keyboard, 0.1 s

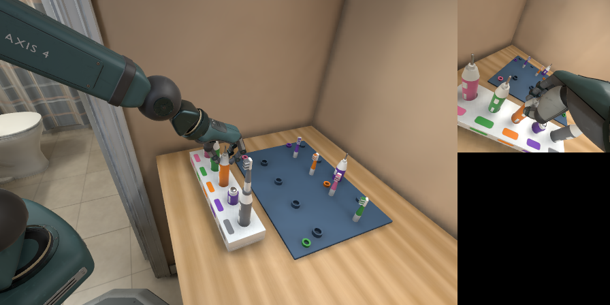R -5 358 445, 3 98 17, 96 -7 26, 14, tips 16 32 123, 24 58 125, 4 63 124. Base. Camera 485, 1 61 79, 100 -2 0

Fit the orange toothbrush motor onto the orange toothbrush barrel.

> x13
